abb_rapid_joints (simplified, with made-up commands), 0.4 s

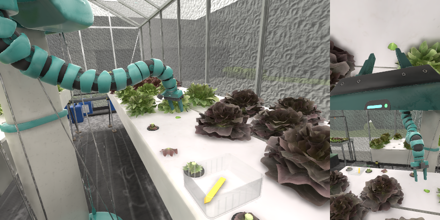R joints -84 19 21 12 29 -30 -17, 480 426 76, 10 34 -94, -95 30 0, 58. Torso joints 805. Camera 804 -487 350, -39 88 -28, 92 39 -6
MoveAbsJ [-84.4,19.0,21.3,11.6,29.3,-29.8,-16.7], v10, fine, tool0;
g_MoveTo 58.3;
Set_torso [804.8];

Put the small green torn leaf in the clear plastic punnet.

MoveAbsJ [-85.3,21.0,18.7,8.9,23.1,-27.3,-17.6], v150, fine, tool0;
